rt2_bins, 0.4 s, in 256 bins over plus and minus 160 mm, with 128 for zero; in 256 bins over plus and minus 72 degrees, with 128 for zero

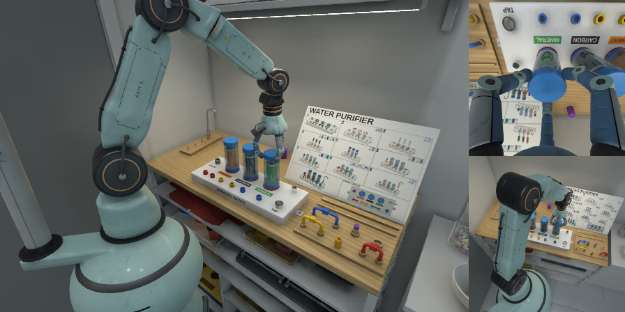R 158 -430 164, 0 -1 -100, 98 20 0, 51, tips 0 -33 146, 30 16 146, -29 18 146. Base. Camera -599 -226 591, 87 -9 -48, -13 -99 -5

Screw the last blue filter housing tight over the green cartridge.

0 128 128 128 129 127 43 190 128 128 128 128 128 128 128 128 128 128 128 128
